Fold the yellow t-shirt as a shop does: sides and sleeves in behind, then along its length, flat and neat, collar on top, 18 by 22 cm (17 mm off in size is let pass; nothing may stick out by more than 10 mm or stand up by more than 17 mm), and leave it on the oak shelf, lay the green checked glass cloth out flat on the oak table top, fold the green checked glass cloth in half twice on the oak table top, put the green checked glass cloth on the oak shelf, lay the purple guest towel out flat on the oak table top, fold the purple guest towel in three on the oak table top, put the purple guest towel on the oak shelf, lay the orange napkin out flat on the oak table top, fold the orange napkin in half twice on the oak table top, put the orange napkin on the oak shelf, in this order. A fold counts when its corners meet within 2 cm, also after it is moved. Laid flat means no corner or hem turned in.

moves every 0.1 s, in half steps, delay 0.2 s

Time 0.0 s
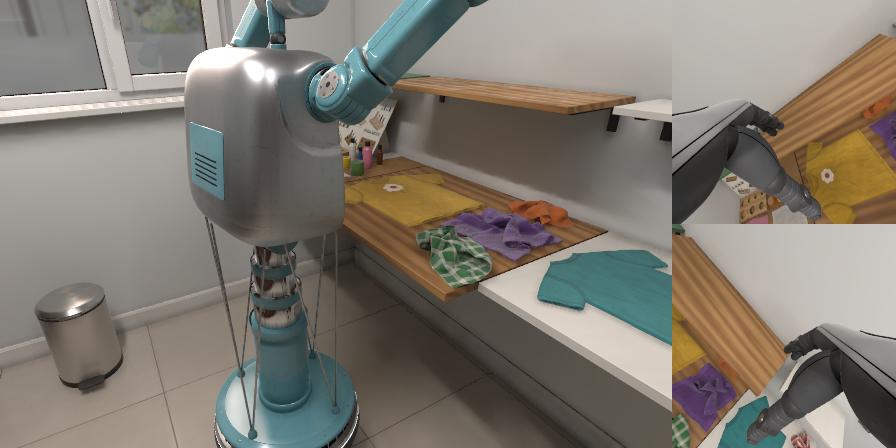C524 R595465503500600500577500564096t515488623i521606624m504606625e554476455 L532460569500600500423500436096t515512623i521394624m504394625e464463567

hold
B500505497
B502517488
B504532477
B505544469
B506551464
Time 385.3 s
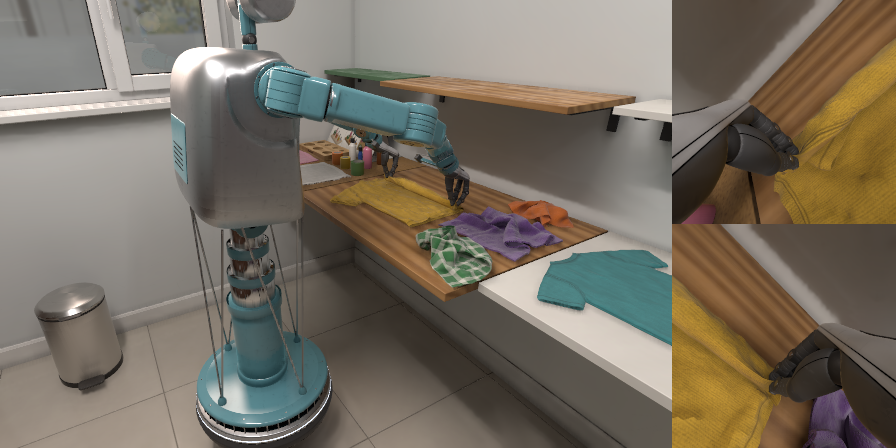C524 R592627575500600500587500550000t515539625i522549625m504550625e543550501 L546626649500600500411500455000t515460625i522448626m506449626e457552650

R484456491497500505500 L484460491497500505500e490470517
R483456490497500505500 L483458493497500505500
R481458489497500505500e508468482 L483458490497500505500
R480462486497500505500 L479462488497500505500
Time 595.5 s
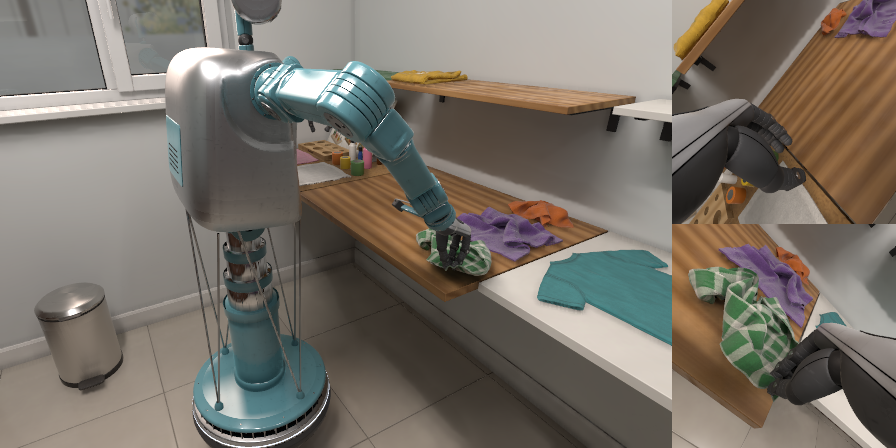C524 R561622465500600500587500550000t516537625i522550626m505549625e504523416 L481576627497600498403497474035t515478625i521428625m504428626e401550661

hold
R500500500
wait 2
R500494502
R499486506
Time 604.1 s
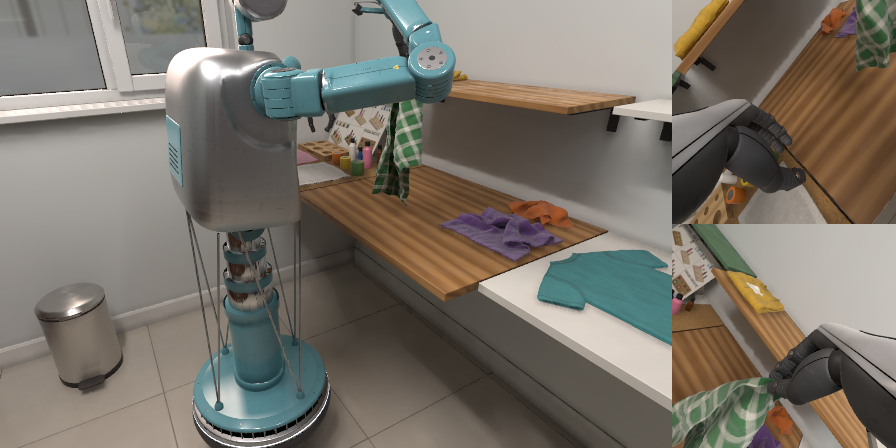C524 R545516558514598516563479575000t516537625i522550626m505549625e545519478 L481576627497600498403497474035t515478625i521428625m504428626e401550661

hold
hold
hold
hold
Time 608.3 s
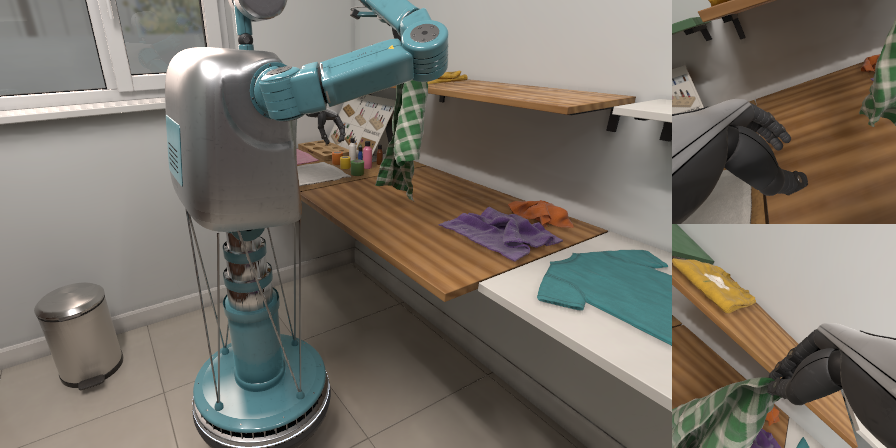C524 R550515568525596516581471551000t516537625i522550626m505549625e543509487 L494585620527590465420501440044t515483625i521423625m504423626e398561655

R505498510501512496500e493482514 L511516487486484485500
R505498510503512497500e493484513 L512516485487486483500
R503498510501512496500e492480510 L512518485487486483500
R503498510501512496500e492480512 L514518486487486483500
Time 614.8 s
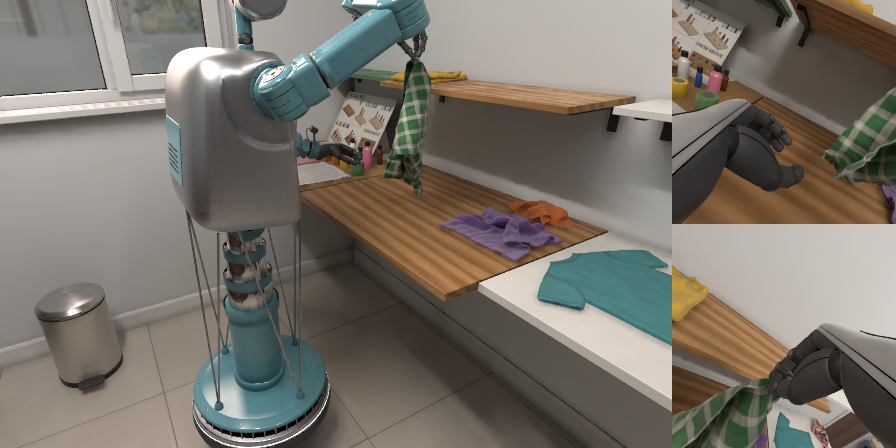C524 R554514577540591507590459516000t515537625i522550626m505549625e533490500 L513600603584541464461500408032t516475624i521428625m504427625e392598611

L534510465498490495500t500506501
L533512467498490495500e533512455
L534510470499492496500e535506479
L531508477499494496500e534504493
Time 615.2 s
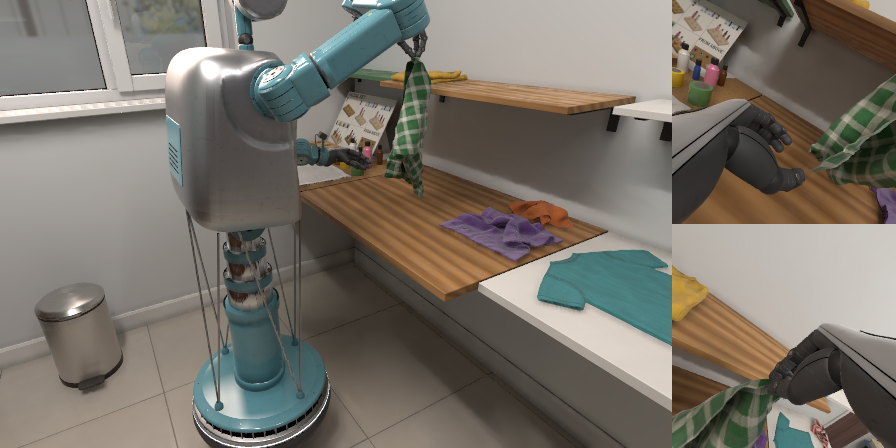C524 R554514577540591507590459516000t515537625i522550626m505549625e533490500 L520602596588537469467500406035t515478624i521428625m504428625e399603598

L529508483499496497500e533502501
L527508489499498497500e530502506
L526504492499498497500e530500506
L525504494499498497500e528500506
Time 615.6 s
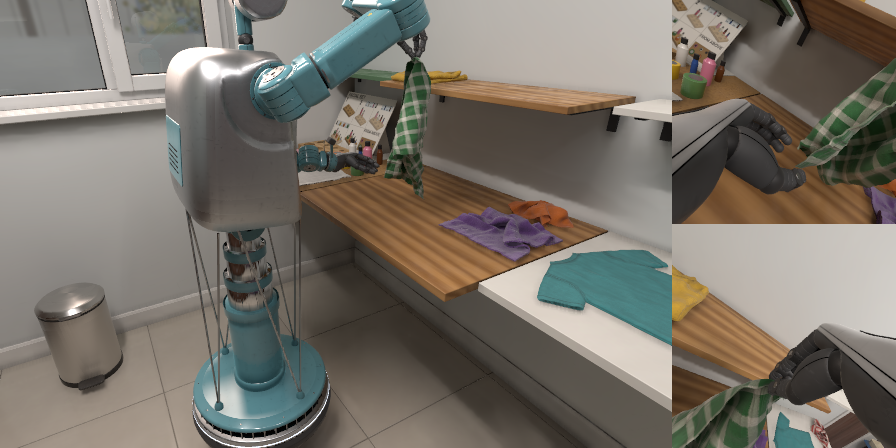C524 R554514577540591507590459516000t515537625i522550626m505549625e533490500 L527604592590534473471500404036t515479624i521428625m504428625e406604595

L525504496e528498506
L526506499501498498500e526500499
L527506497e526500492
L523506495498498499500e522500491
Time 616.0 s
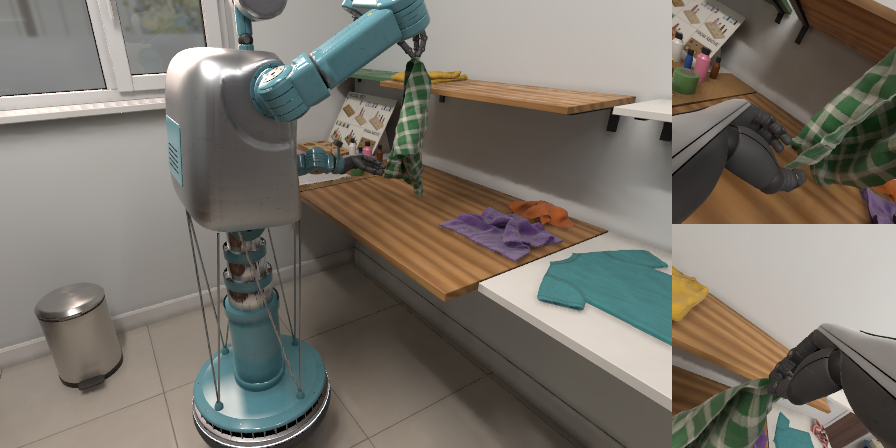C524 R554514577540591507590459516000t515537625i522550626m505549625e533490500 L533605591591532474472500404036t515479624i521428625m504428625e412604596

L518502496498498499500
L513502498
L507502498
hold
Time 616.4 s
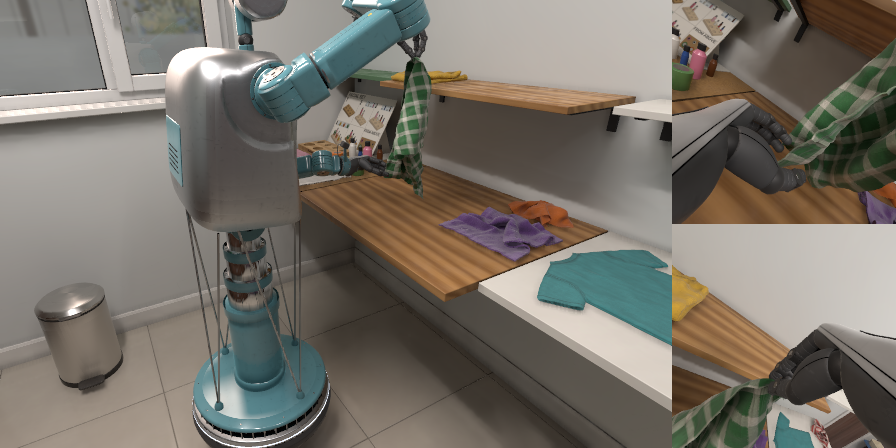C524 R554514577540591507590459516000t515537625i522550626m505549625e533490500 L537606590592531475474500404036t515479624i521428625m504428625e417604594

L500500500
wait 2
Lt500494500i500503500m500504500
hold
Li500504500m500504500
Lt500496500i500503500m500504500
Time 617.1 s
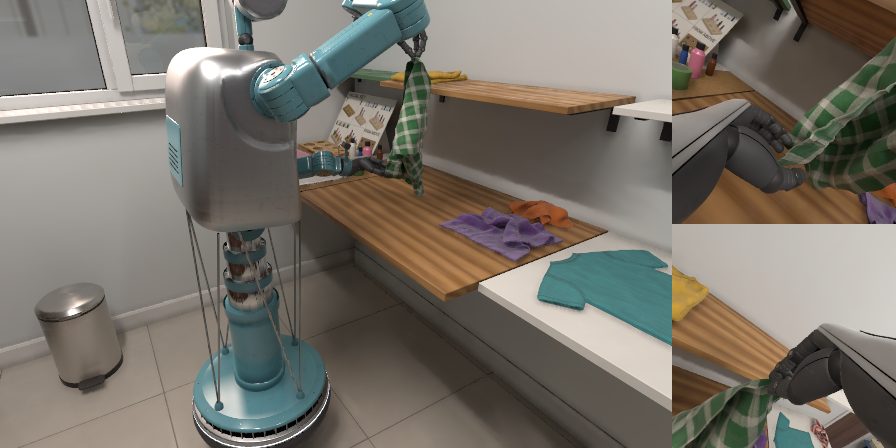C524 R554514577540591507590459516000t515537625i522550626m505549625e533490500 L538606590592531475474500404032t515476624i521429625m504430625e418604594

Lt500496500i500503500m500504500
Lt500496500i500503500m500504500
Lt500496500i500503500m500504500
Lt500496500i500503500m500504500
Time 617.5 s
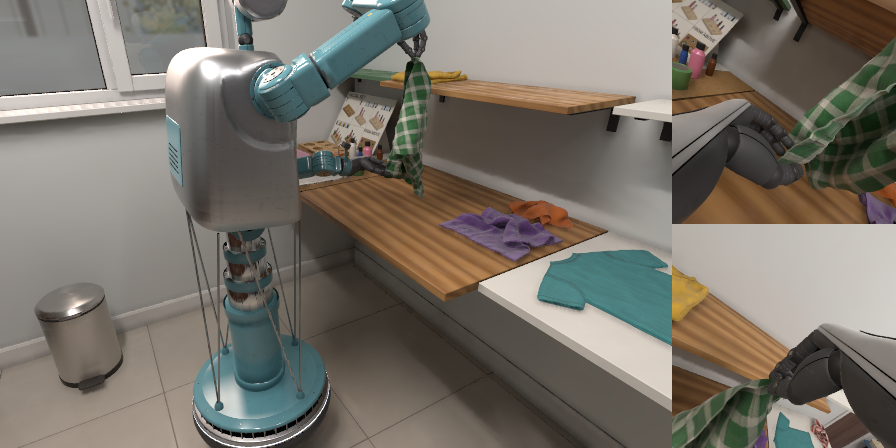C524 R554514577540591507590459516000t515537625i522550626m505549625e533490500 L538606590592531475474500404022t515471624i521433625m504435625e418604594

Lt500496500i500503500m500504500
Lt500496500i500503500m500505500
Lt500496500i500503500m500505500
Lt499496500i500504500m500505500
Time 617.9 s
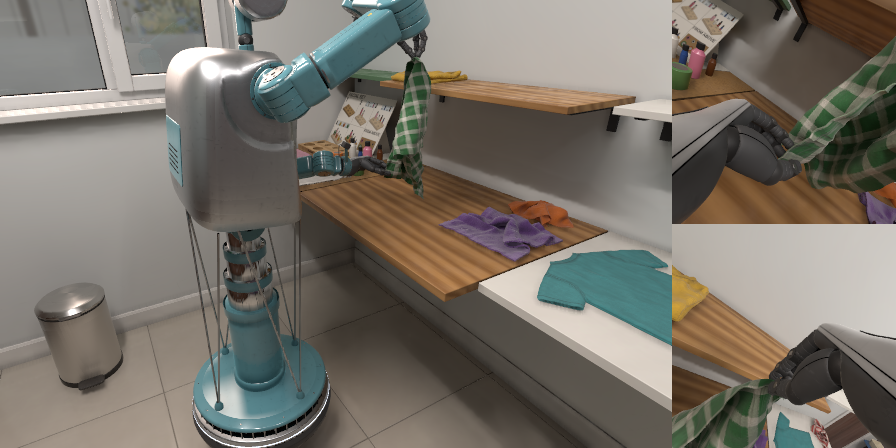C524 R554514577540591507590459516000t515537625i522550626m505549625e533490500 L538606590592531475474500404013t516466624i521437625m504439625e418604594

Lt499496500m500505500
Lt500496500i500504500m500505500
Lt500496500i500504500m500505500
Lt500495500i500504500m500505500
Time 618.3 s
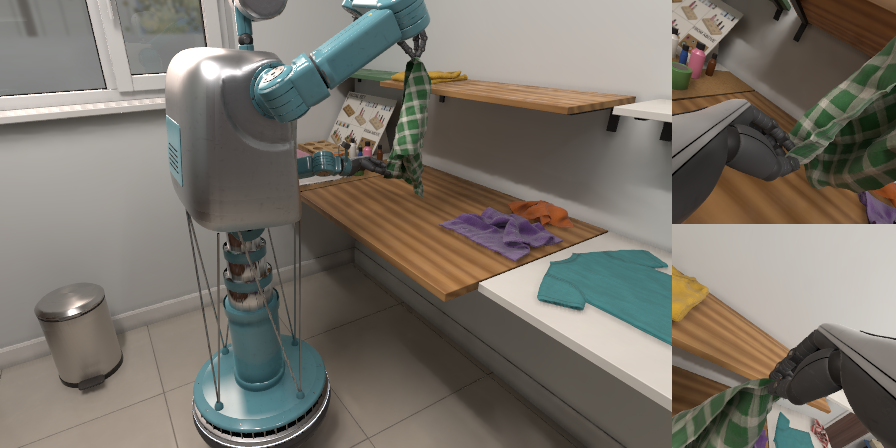C524 R554514577540591507590459516000t515537625i522550626m505549625e533490500 L538606590592531475474500404003t515462624i521441625m504446625e418604594

Lt500494500i500504500m500505500
Lt500493499i500505500m500506499
Lt500497499i500506500
Li500507499m500504498
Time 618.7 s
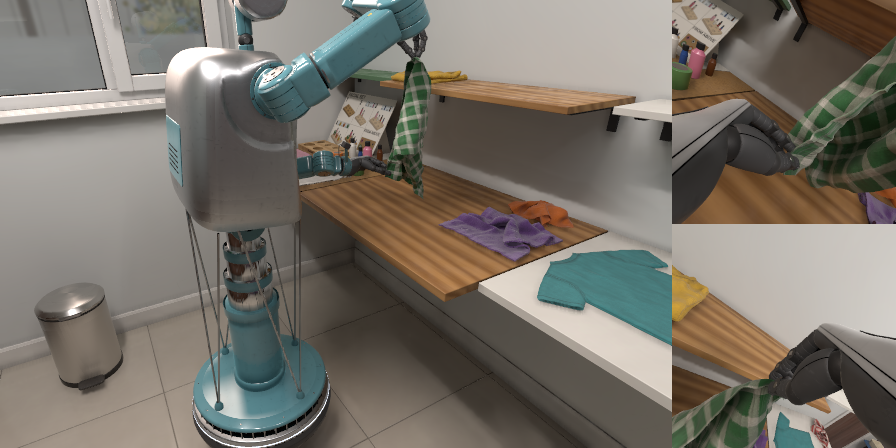C524 R554514577540591507590459516000t515537625i522550626m505549625e533490500 L538606590592531475474500404000t515461626i521444626m504448627e418604594

Li500508498
Lt501487496i499507497m500505497
Lt502472489i498515493m501510494
Lt504461480i497522488m502514492
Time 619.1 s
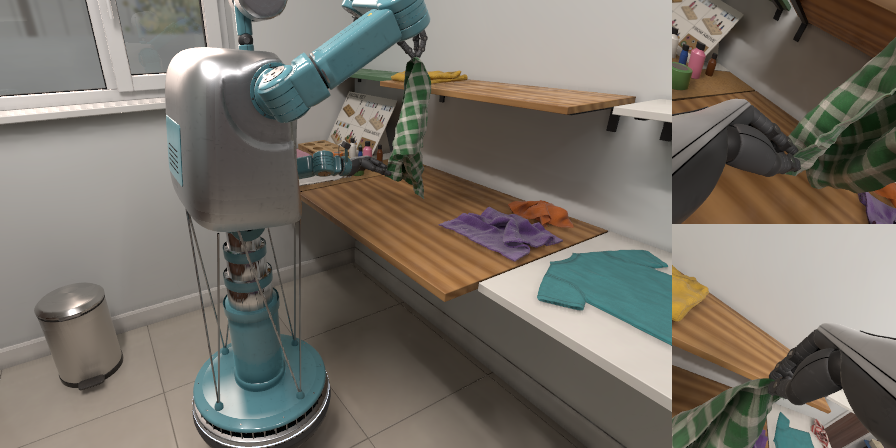C524 R554514577540591507590459516000t515537625i522550626m505549625e533490500 L538606590592531475474500404000t515463626i522448626m504450627e418604594

Lt505458477i497526486m502514492
hold
hold
hold
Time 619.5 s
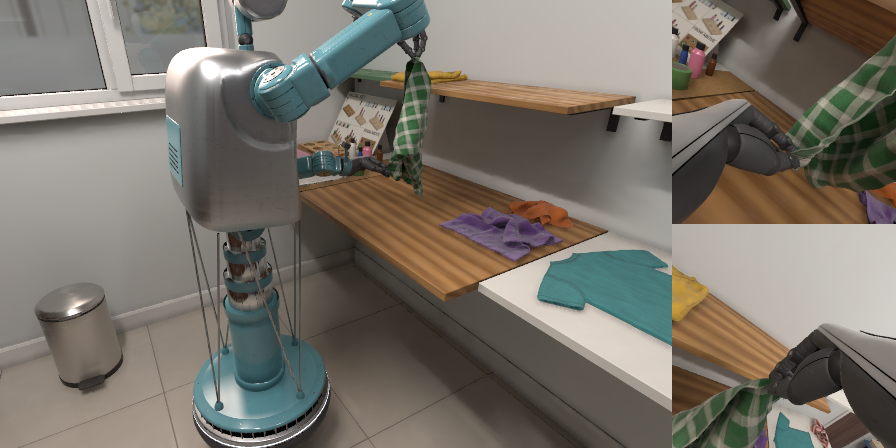C524 R554514577540591507590459516000t515537625i522550626m505549625e533490500 L538606590592531475474500404000t516460625i522447626m504457623e418604594

hold
hold
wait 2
L499498504
R499502496499498502500e496490492 L495494507503502503500
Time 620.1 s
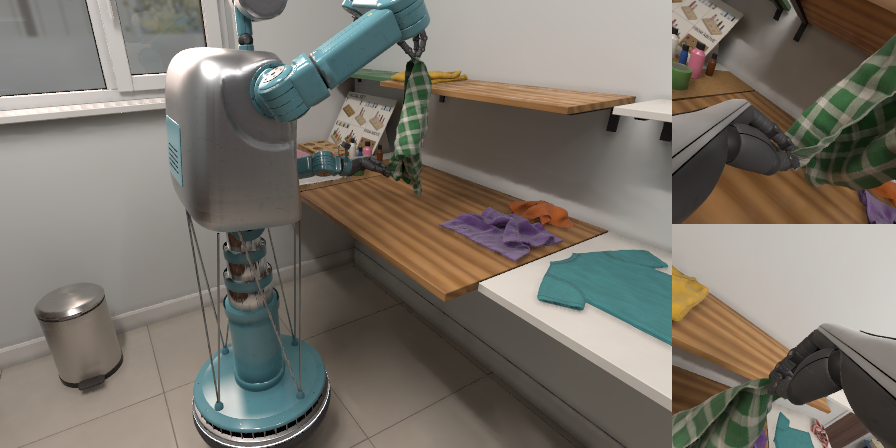C524 R554514577540591507590459516000t515537625i522550626m505549625e533490500 L538606590592531475474500404000t516460625i521447626m504457623e418604594

R499506491499496504500e498488482 L488486515506506508500e499496540
R497510484498496506500e500492477 L482478521506508513500e499492557
R496514482498494506500e505500474 L478474526507510517500e497490563
R495514479499492508500 L477470530508512518500e499486563
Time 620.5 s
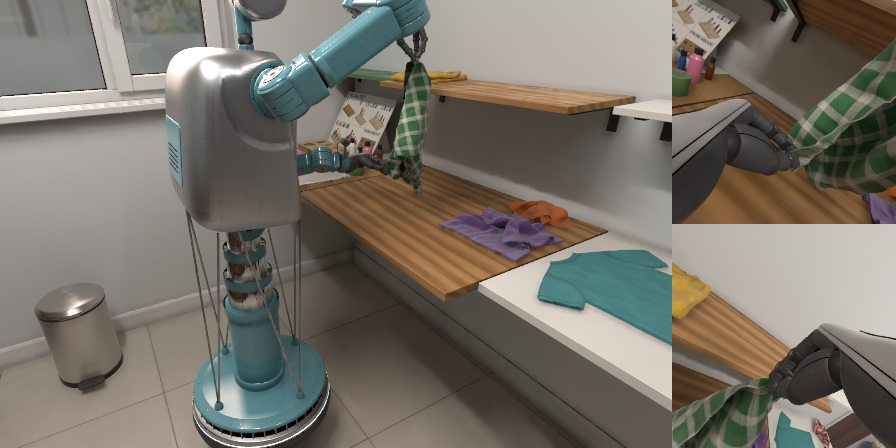C524 R554515576538592507590461517000t515537625i522550626m505549625e533488498 L536604592590536473471501404000t516460625i521447626m504457623e418603598

R495514479499492508500 L477470530510512519500e501482564
R495514479497494508500 L476470532510512520500
R495516479497494508500 L476470532508512520500
R495516479497492508500 L474470531508512520500
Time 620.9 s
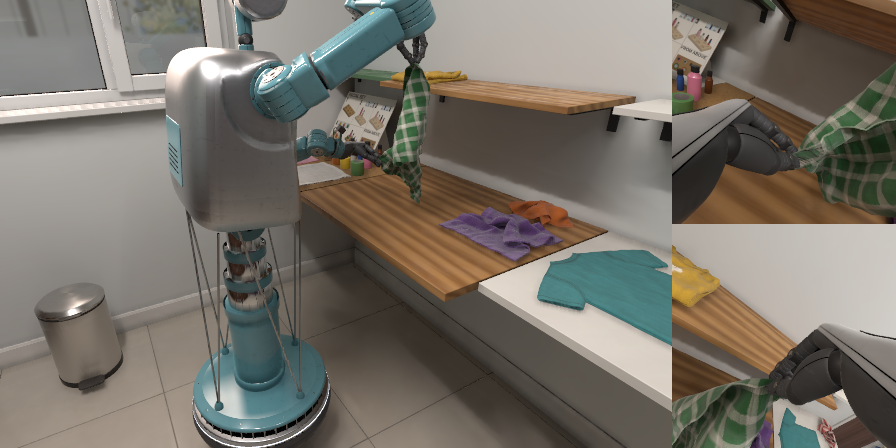C524 R553518572533594508591466523000t515537625i522550626m505549625e534489493 L531598598581549469463503407000t516460625i521447626m504458623e417600611

R495516477497492508500 L475470529510514520500
R495514477497492508500 L477468530510514520500
R497514480499492508500 L476468532510512520500
R497516480499492508500 L476470532508512518500
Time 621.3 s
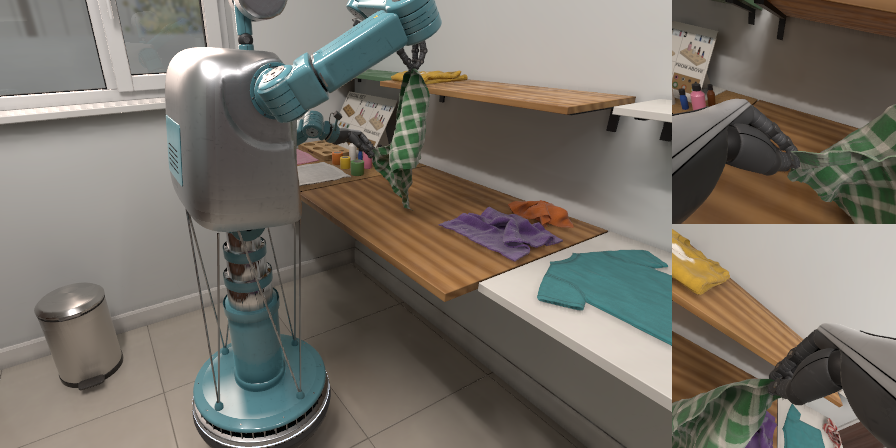C524 R551521567528596508591471528000t515537625i522550626m505549625e536492487 L525592605570563465454503411000t516460625i521447626m504458622e418595624

R495516479497494508500 L475470529508512518500
R495516479497494508500 L475470527510512520500e512460549
R494516481497494508500 L476468525512512519500
R492520482497494508500 L477464522513514517500
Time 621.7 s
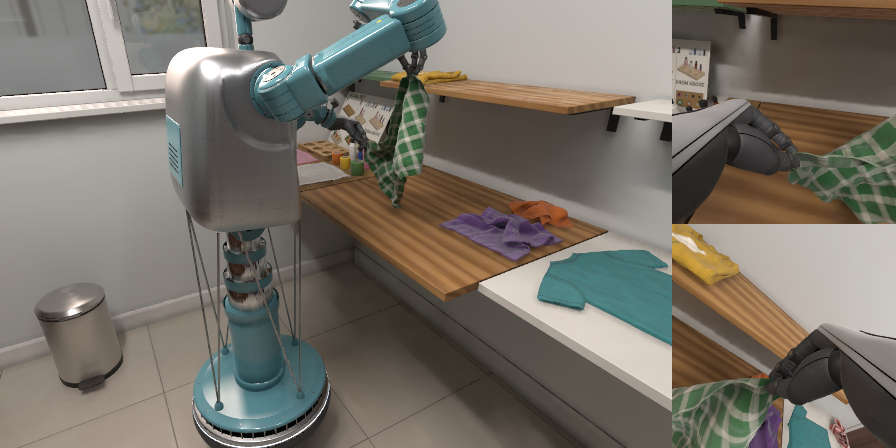C524 R550525562522597508591477534000t515537625i522550626m505549625e538494481 L519586611557574464446501416000t516460625i521447626m504459622e419588634

R489522483497494508500 L477462517514514515500e514454543
R488524485495494507500 L476462515514512515500e515452541
R488524487496496505500 L476460515515512516500
R488524487498496506500 L476460513516514514500m501506496
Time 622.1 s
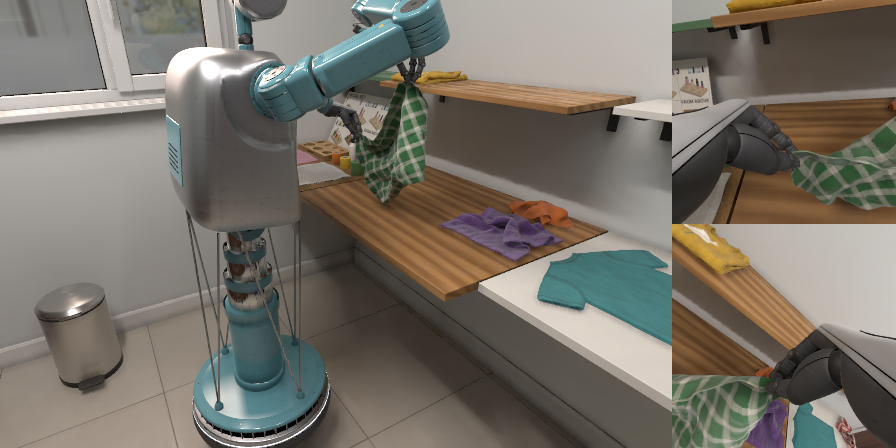C524 R548529559516598507591482538000t515537625i522550626m505549625e539497476 L513579616544584467438502422000t516460625i521448626m504459622e422579643

R488524487498496506500 L476460513516514514500
R486524486497496508500 L476460513514514514500
R486524486497496508500 L476460513514514514500
R488524487496496505500 L477462511516514514500e514448526
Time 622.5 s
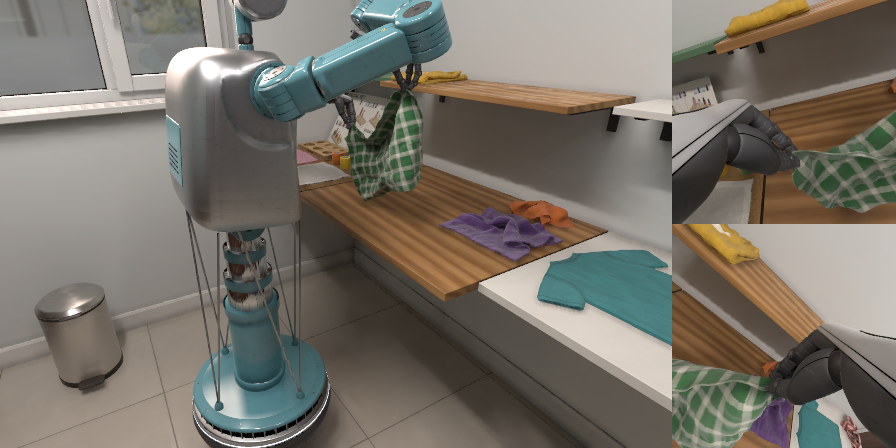C524 R545534556512599505590487541000t515537625i522550626m505549625e539500474 L507571619532591474430504428000t516460626i521448626m505459622e426570650

R488524487496496505500 L477460511515512516500e510436531
R488524487497496508500 L474460512515512516500e504434529
R488524487497496508500 L474462512516514514500e502436524
R486524486496494505500 L477462511514514514500e498438523
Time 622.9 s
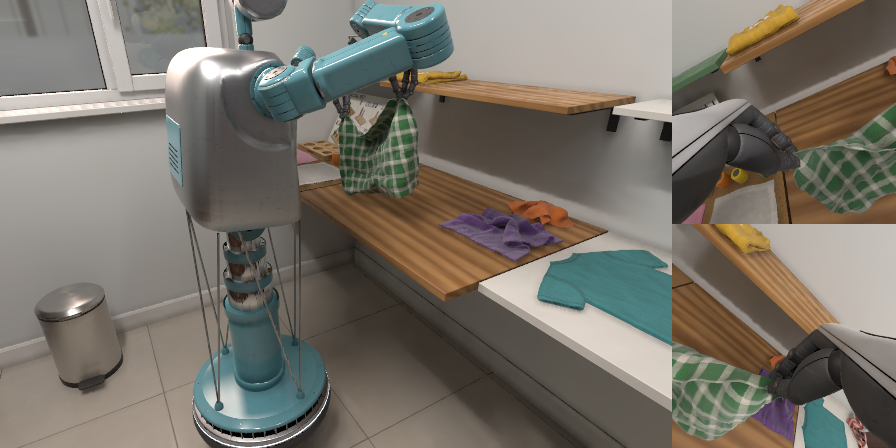C524 R542540553508600503589492544000t515537625i522550626m505549625e540502471 L502562621519597482423504436000t516460626i521448626m505459622e429560655

R486524486496494505500 L476462513514514515500e500438517
R488524487497496508500 L476462513514512514500e500440513
R490522488497496508500 L480464510515512512500e495444513
R489518490 L482470508513510511500e495446509
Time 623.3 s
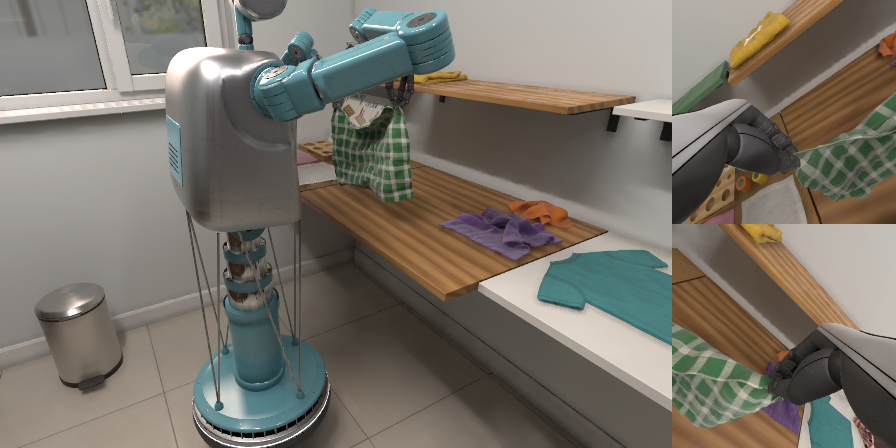C524 R539545550503600501588497548000t515537625i522550626m505549625e540505469 L496554624508599492417502444000t517461626i521448626m505459622e429546660

R492512493499498502500 L487480506507506509500e494462506
R497508497499498502500 L492488504502504505500e495476502
hold
R500500500
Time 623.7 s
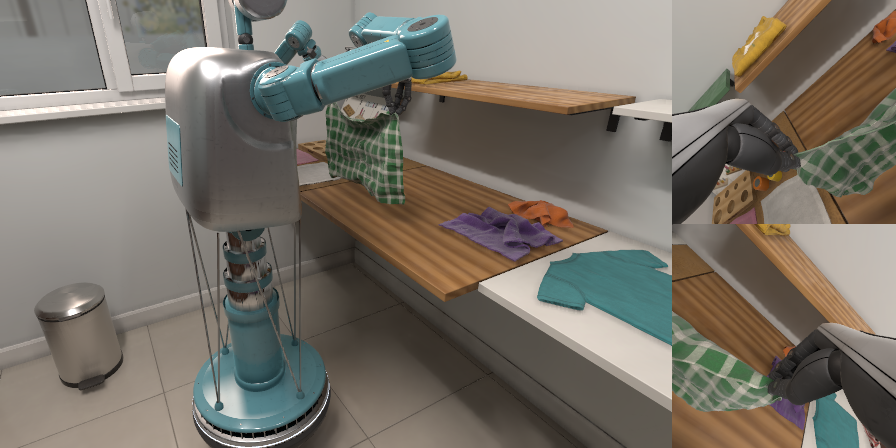C524 R537548548500600500587500550000t515537625i522550626m505549625e540506467 L492549626500600499414500450000t517461626i521448626m505460622e428536662

L500500500
hold
hold
hold
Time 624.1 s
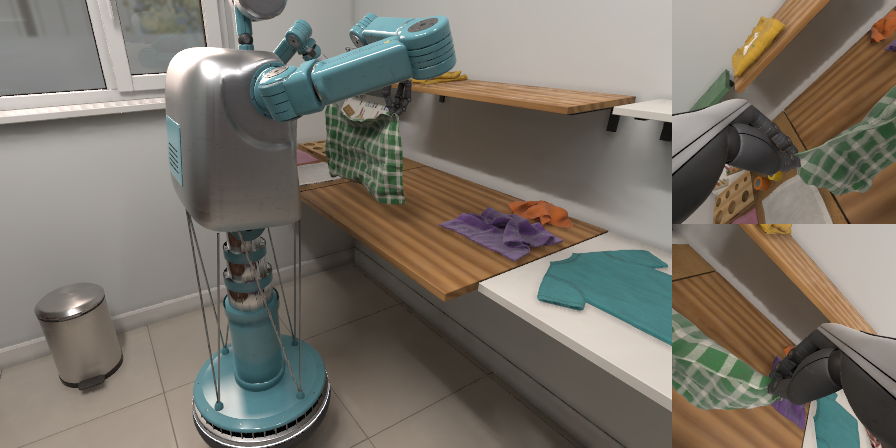C524 R537548548500600500587500550000t515537625i522550626m505549625e540507466 L492548626500600500413500450000t517461626i521448626m505460622e427534662

hold
L500500500502500501500
hold
hold
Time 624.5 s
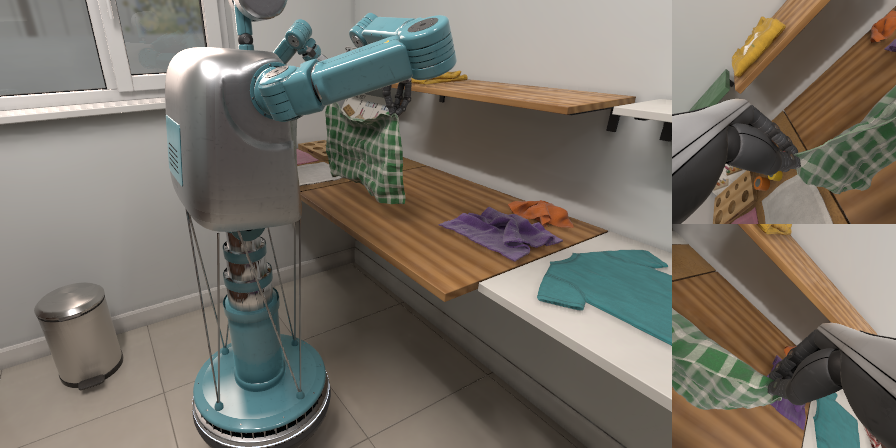C524 R537548548500600500587500550000t515537625i522550626m505549625e540507466 L492548626500600500413500450000t517461626i521448626m505460622e427534662

E503501
E516509
E534520
E542526
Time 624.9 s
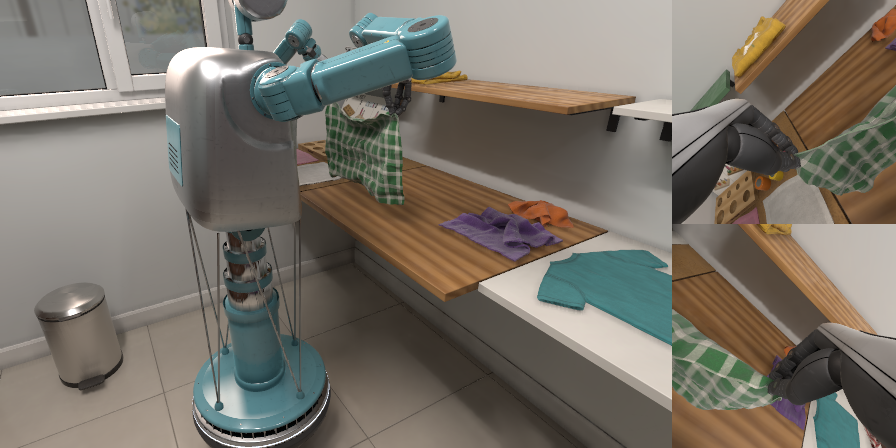C524 R537548548500600500587500550000t515537625i522550626m505549625e540507466 L492548626500600500413500450000t517461626i521448626m505460622e427534662

E533520
hold
hold
hold
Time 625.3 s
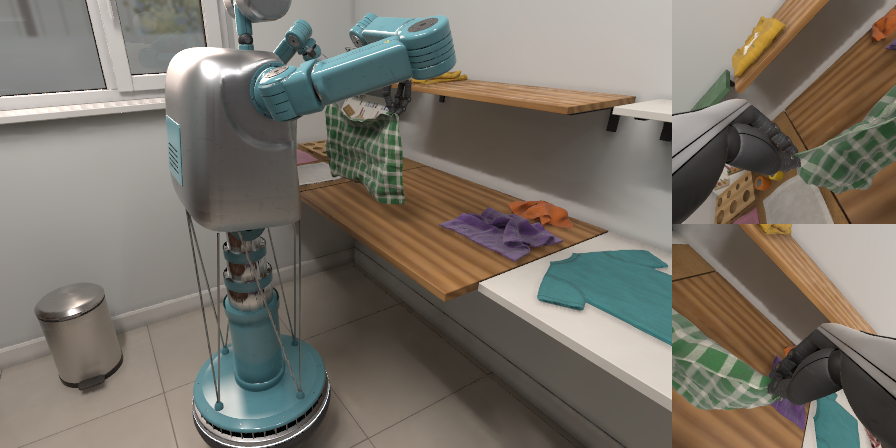C524 R537548548500600500587500550000t515537625i522550626m505549625e540507466 L492548626500600500413500450000t517461626i521448626m505460622e427534662

hold
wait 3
B492502500
B477504500
B464505500
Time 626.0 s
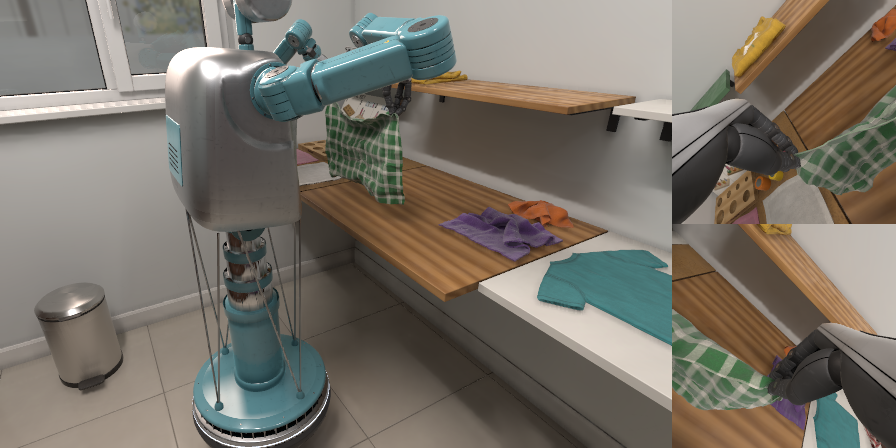C524 R537548548500600500587500550000t515537625i522550626m505549625e540507466 L492548626500600500413500450000t517461626i521448626m505460622e427534662

B459506501
B464505501
B479503500
hold
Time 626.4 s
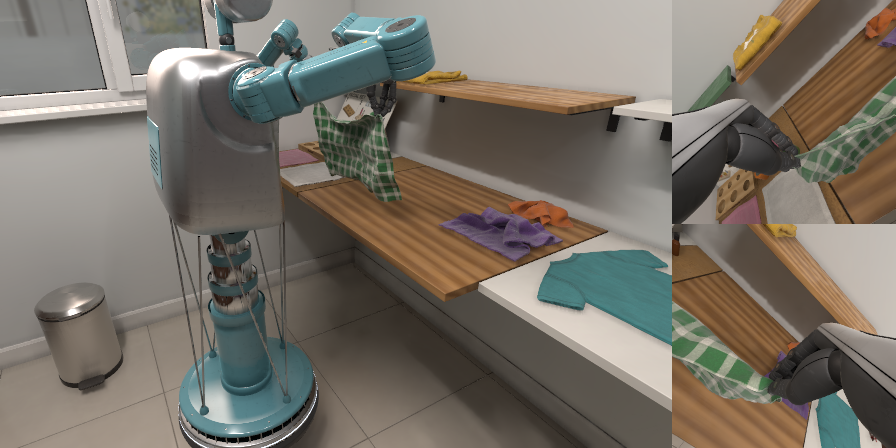C524 R524548543500600500587500550000t515537625i522550626m505549625e528507462 L479548621500600500413500450000t517461626i521448626m505460622e415534657

R508504502
hold
hold
hold
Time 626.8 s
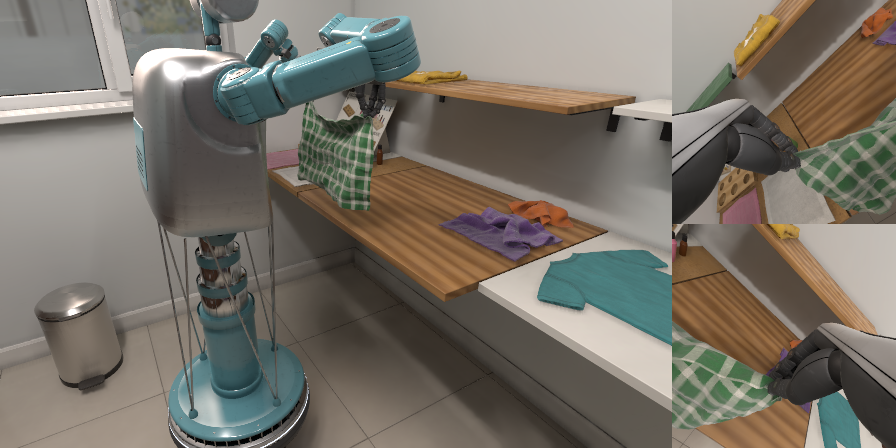C524 R519549541500600500587500550000t515537625i522550626m505549625e523507460 L474549620500600500413500450000t517461626i521448626m505460622e409534655

hold
hold
hold
hold
